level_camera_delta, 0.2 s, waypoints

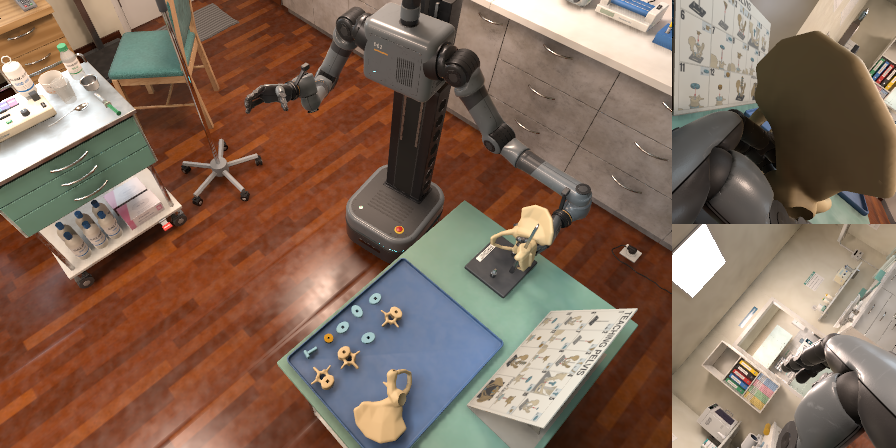R -254 992 1156, -5 -17 -98, -98 -17 8, 96, tips 17 -13 122, 29 106 123, 6 107 125, -18 107 121. L 560 1285 831, -96 28 7, 9 5 99, 45, tips 19 -10 124, 25 -66 125, 6 -76 125, -16 -84 121. Base. Camera 1389, -3 82 57, 100 3 0

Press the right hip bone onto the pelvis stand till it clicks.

R501500496500500500500 L500512500503500499485t501461491i498522492m500514496r499505500 B500500500
